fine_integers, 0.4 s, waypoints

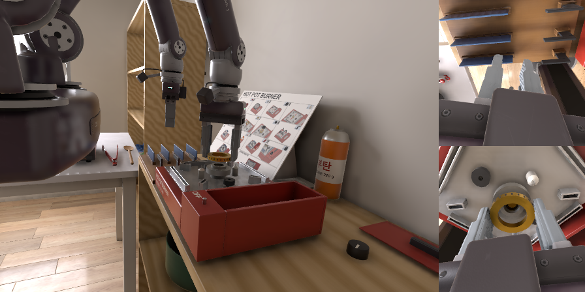R 405 28 117, 0 0 -100, 77 -64 0, 57. L 351 297 149, -1 0 -100, -27 -96 1, 26. Base. Camera 158 -492 262, 41 88 -22, 91 -41 7
40510,2771,11665,28445,13254,-65,5664,35138,29698,14891,31086,-4211,-86,2589,0,0,0

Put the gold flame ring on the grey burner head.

40465,2816,11181,28465,13239,-2,4684,35081,29694,14906,31089,-4211,-78,2589,8,-3,0
